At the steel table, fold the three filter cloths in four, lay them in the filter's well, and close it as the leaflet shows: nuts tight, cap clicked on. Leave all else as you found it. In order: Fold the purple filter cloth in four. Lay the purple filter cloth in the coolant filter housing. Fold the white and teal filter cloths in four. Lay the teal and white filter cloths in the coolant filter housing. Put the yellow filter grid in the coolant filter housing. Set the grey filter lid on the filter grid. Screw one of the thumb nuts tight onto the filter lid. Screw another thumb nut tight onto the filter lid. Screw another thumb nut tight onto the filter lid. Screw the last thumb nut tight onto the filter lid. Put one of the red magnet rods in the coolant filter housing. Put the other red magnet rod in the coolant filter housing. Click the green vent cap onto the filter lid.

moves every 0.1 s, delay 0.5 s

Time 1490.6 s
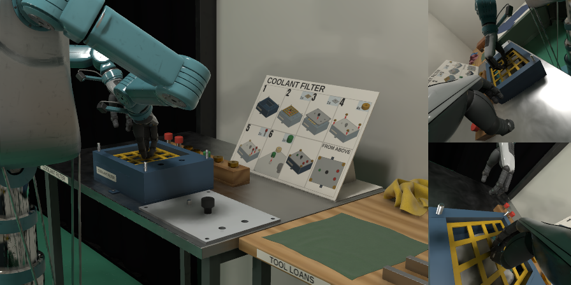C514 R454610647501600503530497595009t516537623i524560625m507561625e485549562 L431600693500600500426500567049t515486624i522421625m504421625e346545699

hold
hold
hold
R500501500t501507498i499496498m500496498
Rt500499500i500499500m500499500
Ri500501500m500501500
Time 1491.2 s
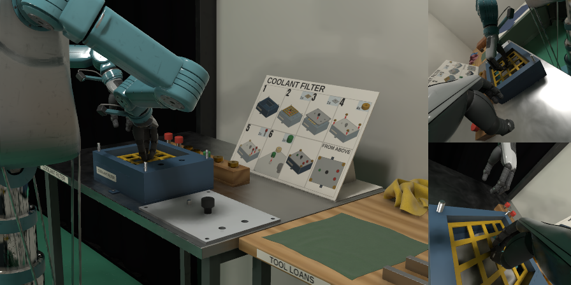C514 R454612648501600503530497595009t516537623i524560625m507561625e484550561 L431600693500600500426500567049t515486624i522421625m504421625e346545699

R500500499t500499500i500502500m500502500
Rt500499500i500502500m500503500
Rt500498500i500503500m500503500
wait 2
Rt500493500i500504500m500504500
Rt500493500
R500499500t499493500
Rt499496501
R500494501t500495501i500504501m500504501e503495502
R500486500i500504500e505491502
R501478499t500495500i500505500m500505500e508488501
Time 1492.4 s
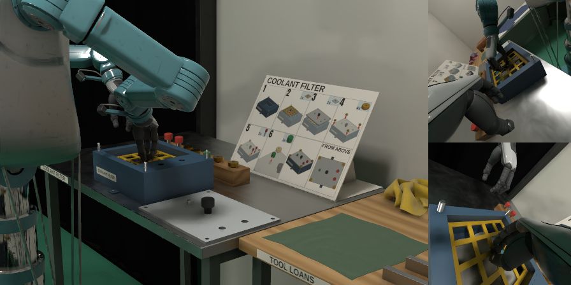C514 R454612647501600503530497595019t516532624i524565625m507566625e484550561 L431600693500600500426500567049t515486624i522421625m504421625e346545699

R502473496499500500500
R503472494498499501500t500496500i500504500m500503500
R503471494498498501500t500497500m500503500
R503477495498499500500
hold
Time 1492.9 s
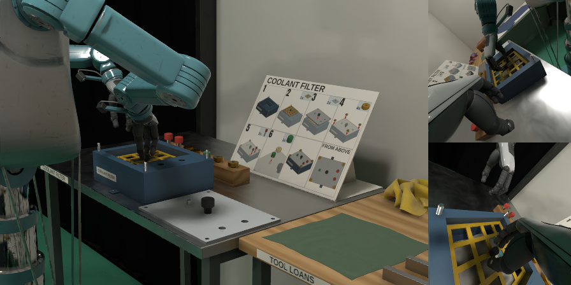C514 R454609648501600503530497595033t515523625i524571626m507571625e485548562 L431600693500600500426500567049t515486624i522421625m504421625e346545699

R500498500
hold
R500500500
R505499492t500499500i500501500
R515496478
